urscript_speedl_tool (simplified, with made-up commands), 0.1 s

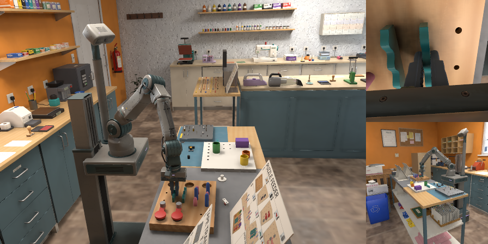R -69 755 1146, 0 100 0, -99 0 13, 9. Base. Camera 814, -1 34 94, 100 4 0

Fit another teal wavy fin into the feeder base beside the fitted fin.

speedl(in_tool([0.000, 0.000, 0.000, 0.00, 0.00, 0.00]), a=5)
rq_move(240)
set_base([0.000, 0.000, 0.00])
